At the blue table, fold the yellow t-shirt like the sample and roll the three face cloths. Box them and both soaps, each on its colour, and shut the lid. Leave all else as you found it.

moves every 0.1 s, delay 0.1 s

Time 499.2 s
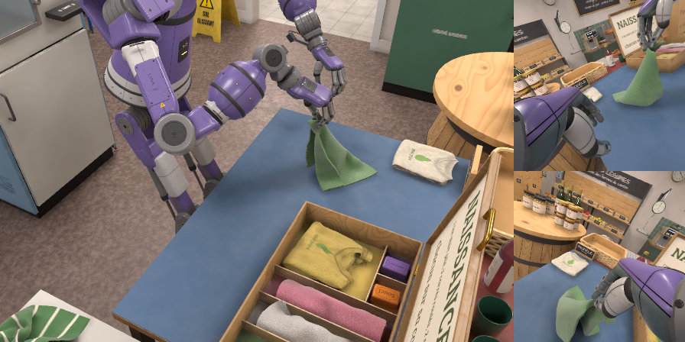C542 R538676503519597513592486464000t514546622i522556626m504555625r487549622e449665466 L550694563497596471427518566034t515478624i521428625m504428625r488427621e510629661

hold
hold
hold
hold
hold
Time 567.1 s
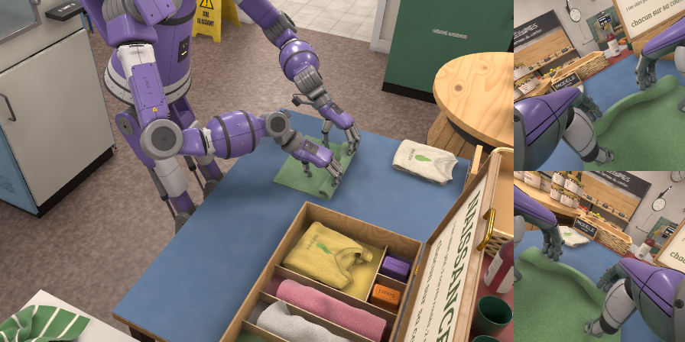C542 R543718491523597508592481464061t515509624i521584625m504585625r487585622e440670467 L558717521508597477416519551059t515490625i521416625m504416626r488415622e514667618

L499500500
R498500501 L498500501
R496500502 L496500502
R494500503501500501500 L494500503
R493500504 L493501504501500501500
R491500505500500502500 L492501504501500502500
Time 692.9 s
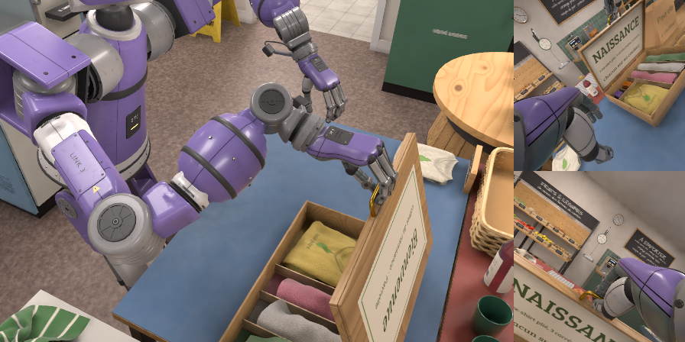C542 R546632388550583476575445463000t516544622i521553624m505554623r488555622e447633363 L536663488509599490434514573052t515487625i521420625m504419625r488419622e484605578

R481506509499500499500e491507497
R481508509499500498500e491508497
R482508509e491508497
R482508509499500498500e491508498
R482509509e491508498
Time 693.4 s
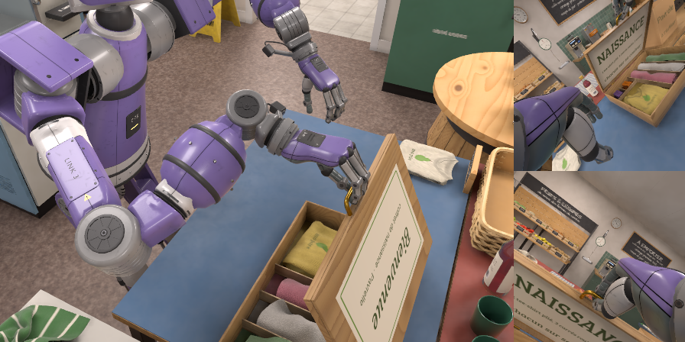C542 R538636392552582475574442464000t516544622i521553624m505553623r488555622e444637362 L535663488509599490434514573052t515487625i521420625m504419625r488419622e484605578

R482509508499501499500e491508498
R482510509499501499500e492508498
R484509508499500498500
R489506505
hold
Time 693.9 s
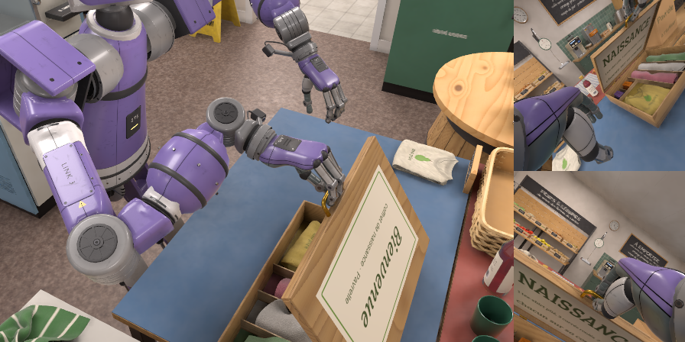C542 R529642396554580473572439465000t516544622i521553624m505553623r488555622e439641361 L535663488509599490434514573052t515487625i521420625m504419625r488419622e484605578

hold
R499499501
R498499501
R493504504500500499500
R488509507
R484512508499500498500
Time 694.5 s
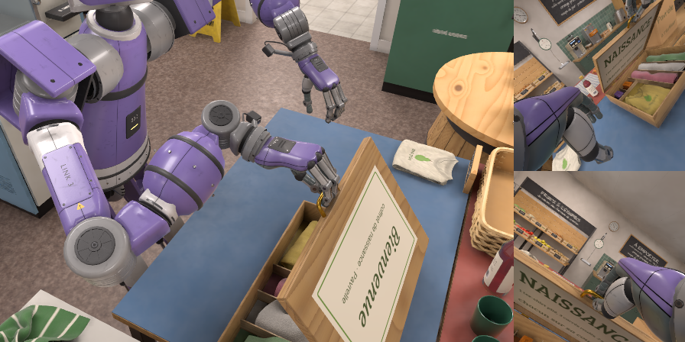C542 R528643397555579473571439465000t516545622i521553624m505553623r488555622e438642361 L536663488509599490434514573052t515487625i521420625m504419625r488419622e484605578

R484513508
R485513508499500498500
R486514508499500498500
R485515508t501513494i499489495m499498500r500497499e491509501
R486515507499500499500i499491497e491508501
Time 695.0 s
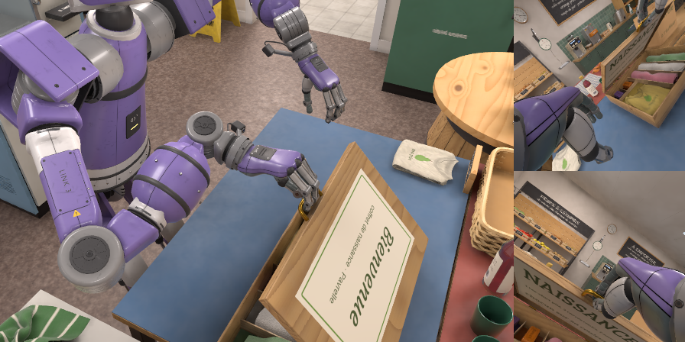C542 R520650400558577472569436466000t516545622i521553624m505553623r488555621e433648362 L535663488509599490434514573052t515487625i521420625m504419625r488419622e484605578

R487515507499501498500m500498499e491509502
R487516507499501498500m501498499e490510502
R487517506499500498500t502514494e490510502
R487517506499500498500e489510502
R488516506499500498500t502515494e490509503
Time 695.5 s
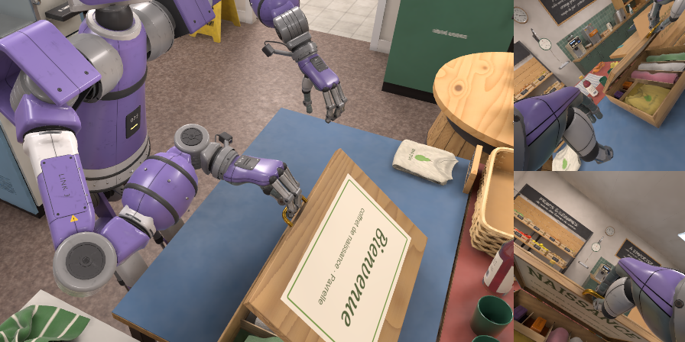C542 R514659404560574471567433467000t515545622i521553624m505552623r487554621e428653363 L535663488509599490434514573052t515487625i521420625m504419625r488419622e484605578

R489517506499500498500m500498499e490509503
R489518505499500498500i500490495e490509504
R490518505499500498500m500497499e490509504
R491518505499500498500t502515493i499489496e490509504
R491519505499500498500e491509504
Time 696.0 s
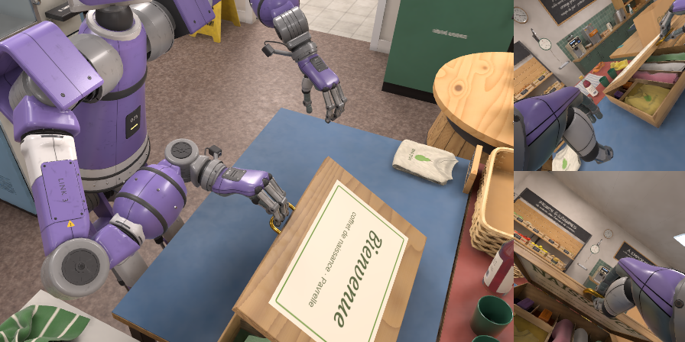C542 R508668406563571469564430469000t515546622i522553624m505552623r487554621e422657364 L535663488509599490434514573052t515487625i521420625m504419625r488419622e484605578

R491519504499500498500e491508504
R492520504498500498500e491508505
R493520503498500498500m500497499e492507505
R493521503499500498500e492507505
R493521503499500498500e493507505
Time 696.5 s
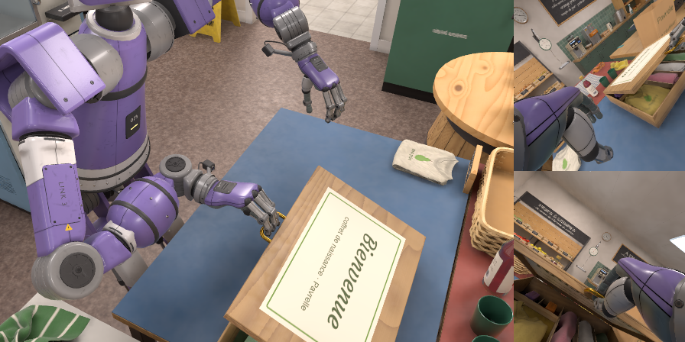C542 R504678408566568468561427471000t515546622i521554625m505552624r487554621e418662366 L535663488509599490434514573052t515487625i521420625m504419625r488419622e484605578

R494520503499500497500i499488495e494507506
R495521503499500497500e495507506
R495520503499500498500
R496520502499500498500r500499500
R496519502499500498500
